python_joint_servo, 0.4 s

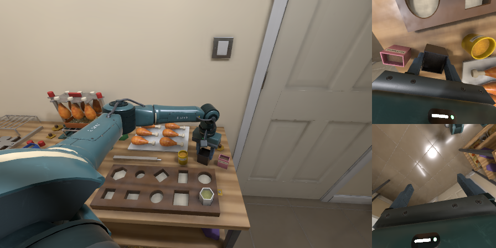R joints 143 81 -111 112 -70 115 -146, 330 -399 330, 0 0 -100, 0 100 0, 110. L joints 77 40 -88 78 -98 82 -135, 535 244 41, -1 0 -100, -11 99 0, 50. Torso joints 340. Base. Head 34 34. Camera 102 50 526, 68 46 -57, 56 -83 0
right.servo_j([2.492, 1.414, -1.945, 1.950, -1.226, 2.013, -2.554])
right.gripper.move(0.110)
left.servo_j([1.340, 0.699, -1.544, 1.362, -1.709, 1.424, -2.361])
left.gripper.move(0.050)
torso.move(0.340)
base.move(0.000, 0.000, 0.000)
head.move(0.599, 0.602)

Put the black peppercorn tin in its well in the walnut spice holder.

right.servo_j([2.495, 1.411, -1.942, 1.946, -1.223, 2.017, -2.553])
left.servo_j([1.400, 0.712, -1.566, 1.387, -1.669, 1.450, -2.351])
left.gripper.move(0.039)
torso.move(0.338)
